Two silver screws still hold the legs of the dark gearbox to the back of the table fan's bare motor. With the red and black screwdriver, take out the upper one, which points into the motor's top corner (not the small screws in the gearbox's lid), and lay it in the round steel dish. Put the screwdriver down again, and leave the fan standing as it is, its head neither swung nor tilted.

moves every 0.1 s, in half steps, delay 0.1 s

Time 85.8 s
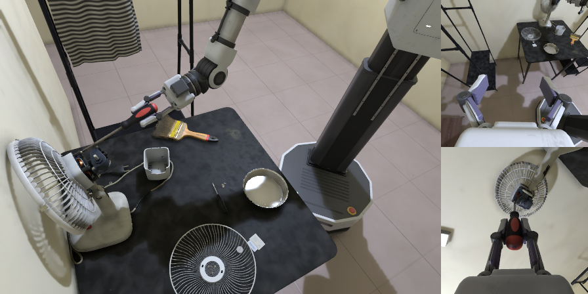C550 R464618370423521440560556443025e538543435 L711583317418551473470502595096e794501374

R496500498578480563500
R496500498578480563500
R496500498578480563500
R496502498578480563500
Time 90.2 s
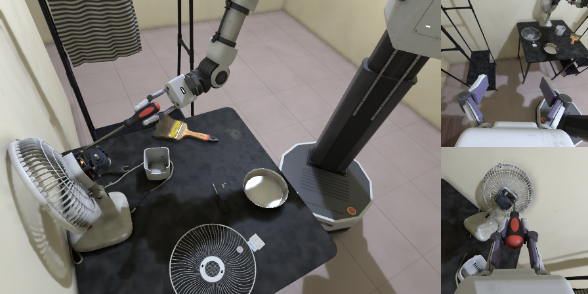C550 R465619372423521440441443556025e537542437 L711583316418551473470502595096e794501374

R502494502463510469500
hold
hold
hold
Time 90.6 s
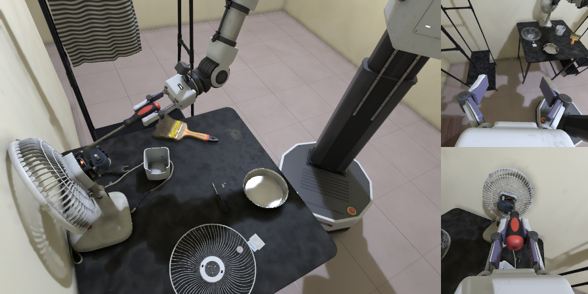C550 R465618372423521440436471571025e537541437 L711583316418551473470502595096e794501374

R502498502
R502498500
R502498498
R500498498
R500498498
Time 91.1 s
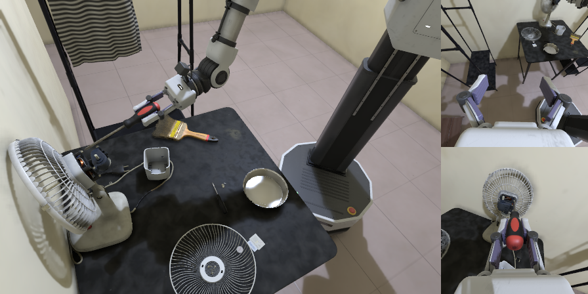C550 R465619372423521440436471571025e537542437 L711583316418551473470502595096e794501374

R500498498
R500496498504500504500
R498500500529492525500
R498496500559484547500
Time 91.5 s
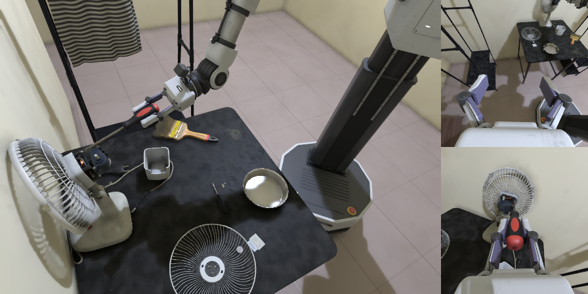C550 R464619371423521440437469571025e538542436 L711583316418551473470502595096e794501374

R498498500574480559500
R500496498580480563500
R498498500578478563500
R498496500580478563500
